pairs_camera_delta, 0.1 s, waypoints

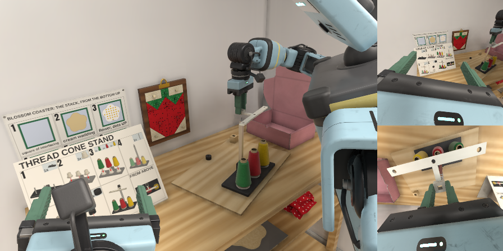R 196 -60 957, 8 91 40, -63 35 -69, 26. L -124 96 341, -31 -30 90, 94 7 35, 110. Base. Camera 633, -8 -91 -40

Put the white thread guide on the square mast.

R: position x=+1 y=+9 z=-2 rotation rx=-0.4 ry=-0.1 rz=+0.2 grip=-26 | L: rotation rx=-0.1 ry=+0.0 rz=-0.1 | base forward=-1 left=+0 turn_left=+0.0
